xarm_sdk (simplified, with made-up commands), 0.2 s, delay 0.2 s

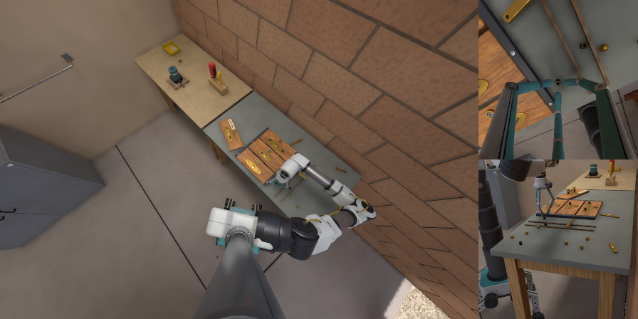R 330 -195 41, -1 0 -100, -100 10 1, 26, tips 0 -20 200, 17 10 200, -17 9 200. Base. Camera 32 2 1124, 35 8 -93, 21 -98 -1
arm.set_servo_cartesian([329.7, -194.9, 40.8, 179.6, -0.2, -95.6])
arm.set_gripper_position(127)
arm.move_thumb(0.0, -19.7, 199.5)
arm.move_index(16.8, 10.0, 199.7)
arm.move_middle(-16.6, 9.5, 199.9)
base.move(0.0, 0.0, 0.0)

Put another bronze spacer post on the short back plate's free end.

arm.set_servo_cartesian([330.6, -195.8, 18.3, 180.0, 0.0, -95.6])
arm.set_gripper_position(128)
arm.move_thumb(0.0, -19.2, 200.2)
arm.move_index(16.9, 10.0, 199.7)
arm.move_middle(-16.9, 9.6, 200.0)
base.move(0.1, 0.0, 0.0)
